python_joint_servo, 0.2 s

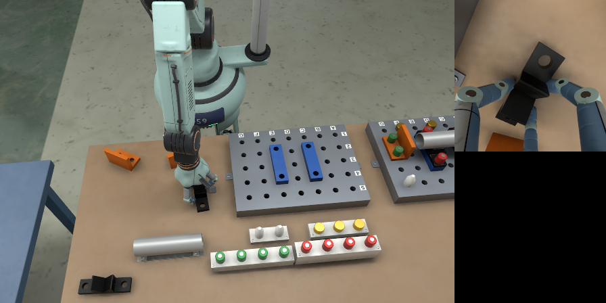R joints 8 28 128 12 16 66, 353 -40 17, 0 4 -100, 8 -100 -4, 45, tips 0 -32 148, 25 16 147, -25 16 147. Torso joints 282. Base. Camera 909 18 961, -59 4 -81, 11 99 -3
arm.servo_j([0.133, 0.494, 2.243, 0.210, 0.286, 1.154])
arm.gripper.move(0.045)
arm.move_thumb(0.000, -0.032, 0.148)
arm.move_index(0.025, 0.016, 0.147)
arm.move_middle(-0.025, 0.016, 0.147)
torso.move(0.282)
base.move(0.000, 0.000, 0.000)

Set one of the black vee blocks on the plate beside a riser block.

arm.servo_j([0.134, 0.496, 2.243, 0.211, 0.284, 1.152])
arm.gripper.move(0.000)
arm.move_thumb(0.000, -0.007, 0.137)
arm.move_index(0.001, 0.000, 0.133)
arm.move_middle(-0.001, 0.000, 0.133)
